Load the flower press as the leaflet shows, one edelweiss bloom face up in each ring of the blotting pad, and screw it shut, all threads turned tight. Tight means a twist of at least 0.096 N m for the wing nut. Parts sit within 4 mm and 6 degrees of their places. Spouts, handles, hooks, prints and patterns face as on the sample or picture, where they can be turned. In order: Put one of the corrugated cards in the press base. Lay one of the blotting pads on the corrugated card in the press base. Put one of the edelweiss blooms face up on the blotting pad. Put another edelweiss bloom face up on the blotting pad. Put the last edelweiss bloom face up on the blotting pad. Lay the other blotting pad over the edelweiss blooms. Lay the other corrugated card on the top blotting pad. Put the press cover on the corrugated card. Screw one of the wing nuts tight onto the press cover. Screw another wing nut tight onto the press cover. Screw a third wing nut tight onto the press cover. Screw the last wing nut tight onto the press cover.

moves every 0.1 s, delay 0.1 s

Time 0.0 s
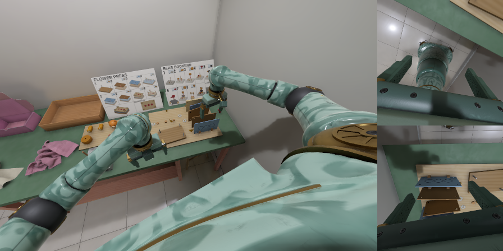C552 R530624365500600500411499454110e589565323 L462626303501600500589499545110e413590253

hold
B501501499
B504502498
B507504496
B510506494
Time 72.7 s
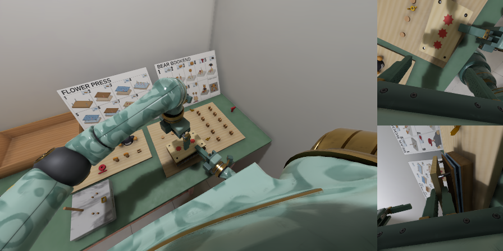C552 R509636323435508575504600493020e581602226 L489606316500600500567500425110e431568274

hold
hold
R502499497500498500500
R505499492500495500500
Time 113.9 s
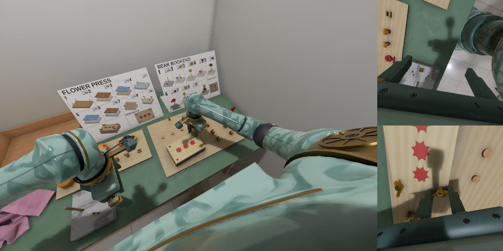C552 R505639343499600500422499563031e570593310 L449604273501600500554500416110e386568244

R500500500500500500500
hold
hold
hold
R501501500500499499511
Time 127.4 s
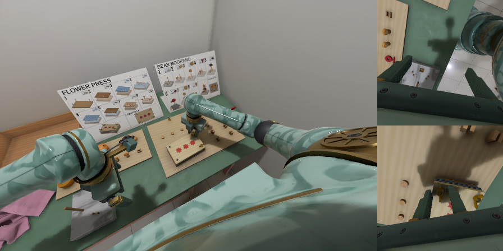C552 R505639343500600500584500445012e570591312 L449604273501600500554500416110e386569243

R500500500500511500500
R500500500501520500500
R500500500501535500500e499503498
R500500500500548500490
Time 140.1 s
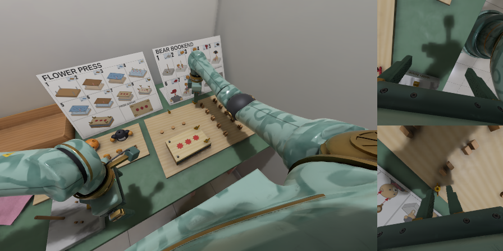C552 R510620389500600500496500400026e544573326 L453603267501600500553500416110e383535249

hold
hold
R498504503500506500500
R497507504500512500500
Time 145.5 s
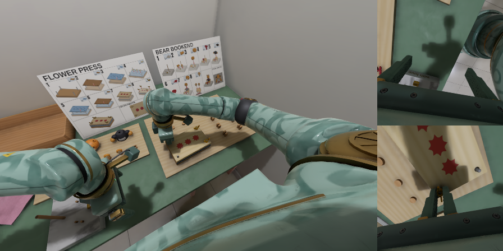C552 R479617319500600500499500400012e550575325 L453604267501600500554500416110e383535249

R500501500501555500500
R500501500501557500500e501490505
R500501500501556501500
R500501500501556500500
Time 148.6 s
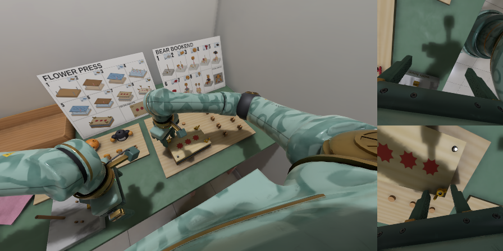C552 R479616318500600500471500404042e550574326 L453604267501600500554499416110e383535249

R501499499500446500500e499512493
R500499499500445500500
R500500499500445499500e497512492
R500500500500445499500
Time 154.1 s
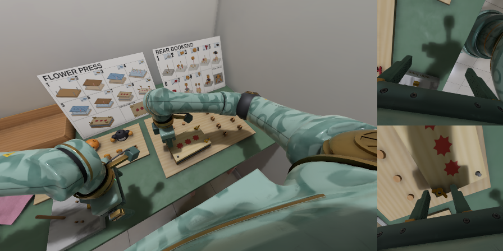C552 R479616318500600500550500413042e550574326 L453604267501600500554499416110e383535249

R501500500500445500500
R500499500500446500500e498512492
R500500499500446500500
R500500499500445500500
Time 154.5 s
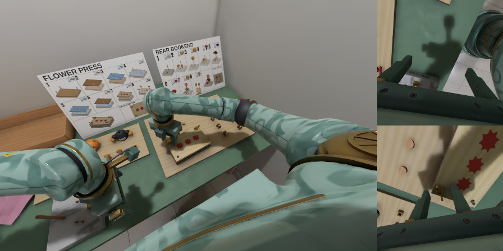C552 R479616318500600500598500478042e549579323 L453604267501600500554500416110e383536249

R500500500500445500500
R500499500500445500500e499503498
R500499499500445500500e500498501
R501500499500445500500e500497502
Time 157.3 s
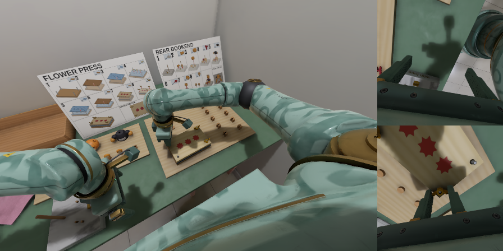C552 R479617318500600499480499402031e550562331 L453604267501600500554499416110e383536249

R501500500501555500500
R501500499501555500500
R500500499501555500500
R500500499501555500500e498491502
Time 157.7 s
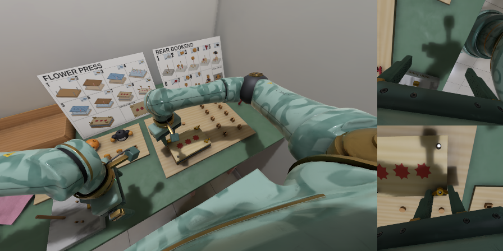C552 R479617318500600500414500449031e550558333 L453604267501600500554499416110e383536249

R500499499501555500500
R500499499501553500500
R500499499500541500500
R500499499500527500500
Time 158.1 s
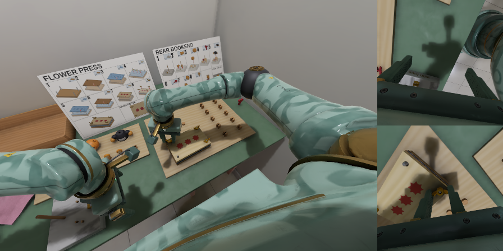C552 R479617318500600500402500522031e550554334 L453604267501600500554499416110e383536249

R500499500500514500500
hold
hold
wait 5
R500499500500499500511
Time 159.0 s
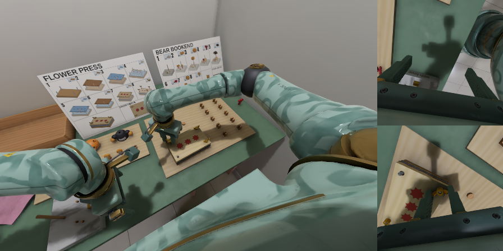C552 R479617318500600500406500534031e550554334 L453604267501600500554499416110e383536249

R500499500500497500500
R500500500500490499500
R500500500500481499500e500507499
R500500499500469500500
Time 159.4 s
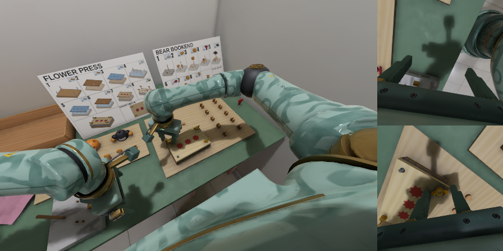C552 R478617319500600500402500518042e549555334 L453604267501600500554499416110e383536249

R501500499500458500500
R501499500500450500500
R500500499500447500500
R500500499500445499500e500512497
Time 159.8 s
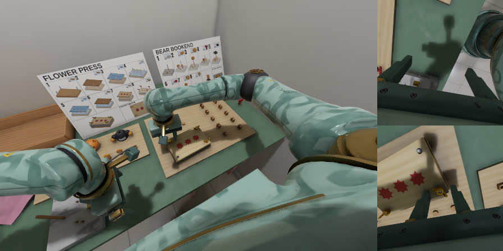C552 R479617319500600500414500449042e550558333 L453604267501600500554499416110e383536249

R500500500500445499500
R500500500500445500500
R500500499500445500500
R501499499500445500500
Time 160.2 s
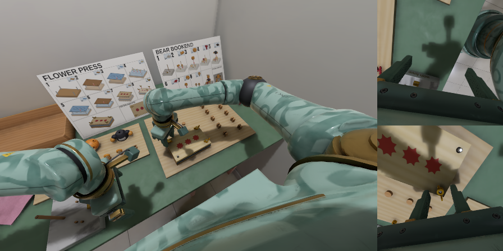C552 R479616318500600500480500402042e550562331 L453604267501600500554499416110e383535249

R501500499500445499500e500512495
R500500500500445499500
R500500500500445500500
R500500500500445500500
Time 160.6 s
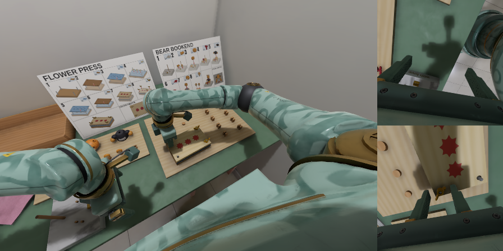C552 R479617318500600500559500420042e550567329 L453604267501600500554499416110e383536249

R501500500500445500500e500512495
R500499499500445500500
R500499499500445500500
R500500500500445500500e499512493
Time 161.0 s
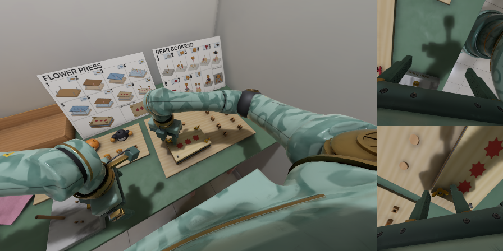C552 R479616318500600500600500490042e550571327 L453604267501600500554499416110e383535249

R500500500500445500500
R500500500500445500500
R500500500500445500500e498512493
R500500499500445500500
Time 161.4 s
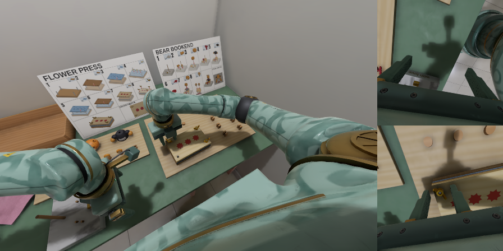C552 R478617319500600499574500567042e549577324 L453604267501600500554499416110e383536249

R501500499500447500500e497512492
R501500499501456500500
R500500500501468500500
R500499500500483500500
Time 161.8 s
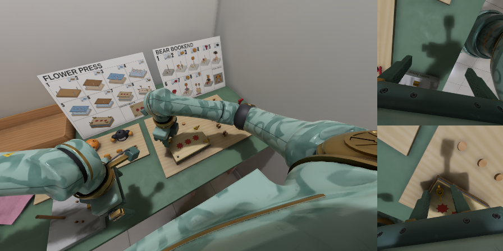C552 R479617319500600500517500599042e549581322 L453604267501600500554499416110e383536249

R500499499500495499468
hold
R500500500500503500500
R500500500500511501500
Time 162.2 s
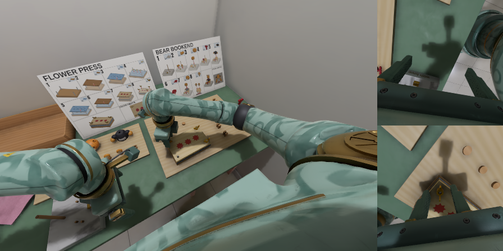C552 R479617319500600500514500599042e548581322 L453604267501600500554499416110e383536249

R500500500500520501500
R500499500500533500500e501495504
R501499500500545500485
R501499499500551500500
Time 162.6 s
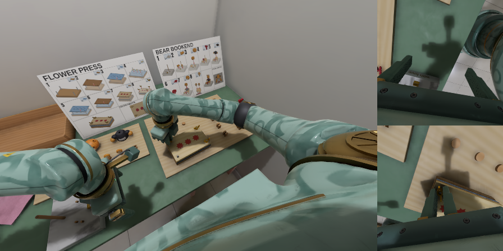C552 R479617319500600500558500581012e549578324 L453604267501600500554499416110e383535249

R501499499500554500500e502489507
R500499499500555500500
R500499500501555500500
R500499500501554501500e501489505
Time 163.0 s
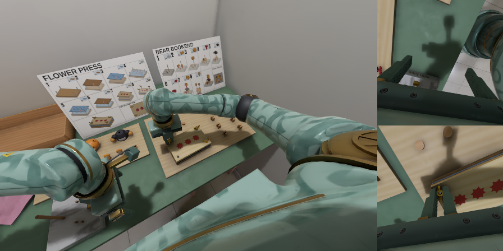C552 R479617318500600500599500513012e550573327 L453604267501600500554499416110e383535249

R500499500501555501500
R500499500501555500500
R500499500501555500500e500491505
R500499500501556501500
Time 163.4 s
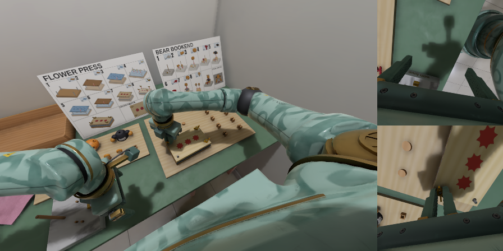C552 R479617318500600500576499435012e550568329 L453604267501600500554499416110e383536249

R500499500501556501500
R500499500501555500500
R500499500501555500500e499491503
R500499500501555500500
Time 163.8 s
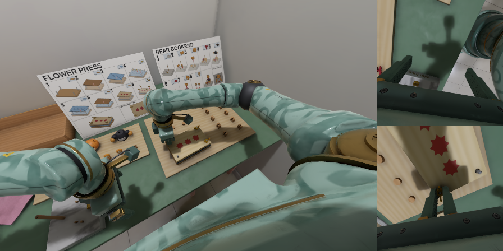C552 R479617318500600499502499400012e550564331 L453604267501600500554499416110e383535249

R500499500501555500500
R500499500501555500500
R500499500501555500500e499491503
R500499500501555500500
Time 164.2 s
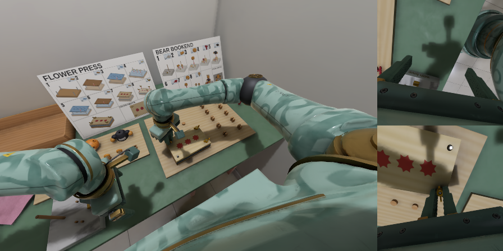C552 R479617318500600499428499431012e550560332 L453604267501600500554499416110e383536249

R500499500501555500500
R500499500501555500500
R500499500501554500500e498492502
R500499500501545499500
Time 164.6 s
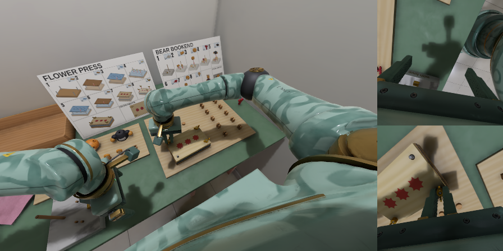C552 R479617318499600500400499507012e550556333 L453604267501600500554499416110e383535249

R500499500501533499500
R500499500501519500500
hold
hold
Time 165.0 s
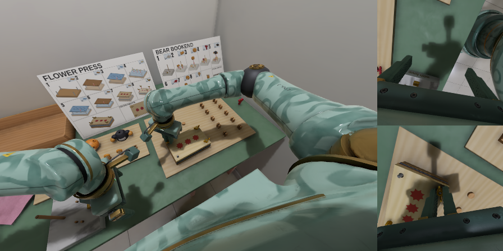C552 R479617318500600500408500538012e549554334 L453604267501600500554499416110e383535249

R500499500500499500530
R500499500500496500500
R501499500500489499500
R501499499500480499500
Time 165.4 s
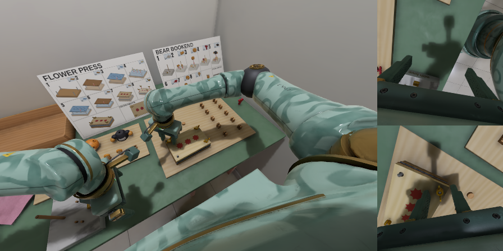C552 R479617319500600500405500531042e549554334 L453604267501600500554499416110e383535249

R500500499500466500500
R500500499500452500500e501511497
R501500500500446499500
R501500500500445499500
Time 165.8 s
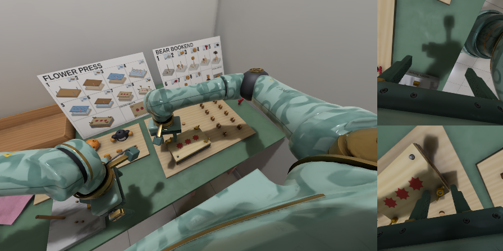C552 R479617319500600500406500466042e550558333 L453604267501600500554499416110e383536249

R500500500500445500500
R500499499500445500500e501512496
R500499499500445500500
R500500499500445500500
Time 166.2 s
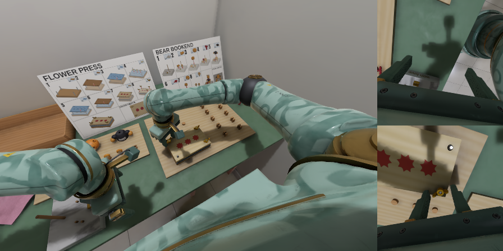C552 R478617318500600500462500408042e550562331 L453604267501600500554499416110e383536249

R501500500500445499500
R500500500500445499500e500511496
R500500500500445500500
R500500500500446500500
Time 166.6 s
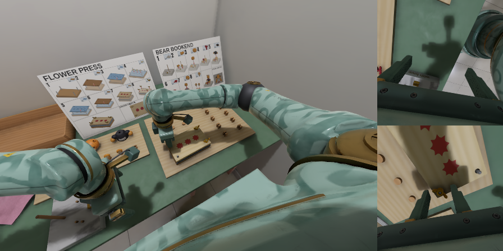C552 R478617319500600500543500410042e550566330 L453604267501600500554499416110e383536249

R501500500500450500500
R501500499500457500500e500509496
R500499499501474500500
R500499500501491500467
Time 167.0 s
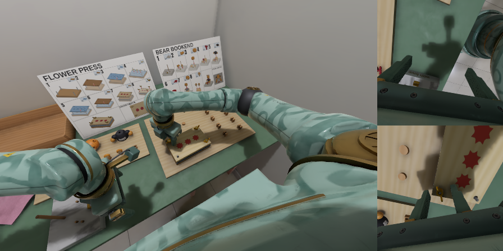C552 R479617318500600500587500450042e550570328 L453604267501600500554499416110e383536249

R500499500500500500500
R500500499500504500500
R500500499500511500500
R500500499500520500500
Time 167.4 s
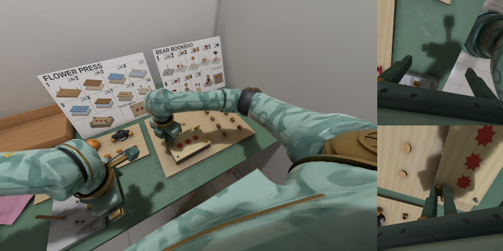C552 R479617319500600500583500445013e550569329 L453604267501600500554499416110e383536249

R500500499500535500500
R500500500500548501490e500493503
R500500500500554501500
R500500500500555500500
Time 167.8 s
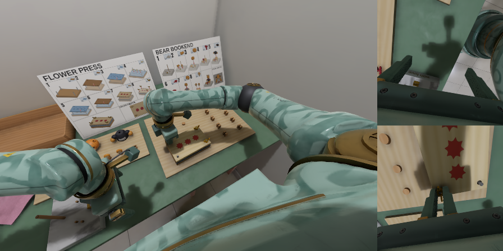C552 R479617319500600500532500405012e550565330 L453604267501600500554499416110e383536249

R500500500501554500500e500492503
R500500500501549501500
R500500500501530501500
R500500500501511500500
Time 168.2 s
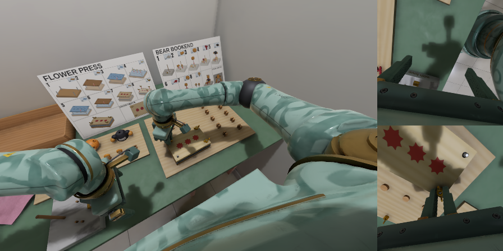C552 R479617318500600500467500406012e550562331 L453604267501600500554499416110e383536249

hold
hold
R500500500501498500530
R500500500501496500500
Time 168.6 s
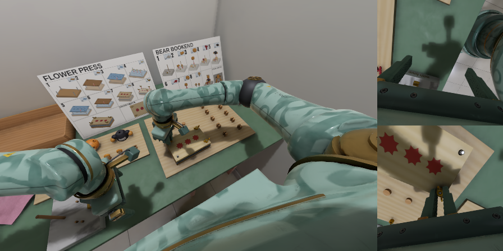C552 R479617319500600500466500406034e550562331 L453604267501600500554499416110e383536249

R500500500500489500500
R500499500500482500500
R500499499500473500500
R500500499500464500500
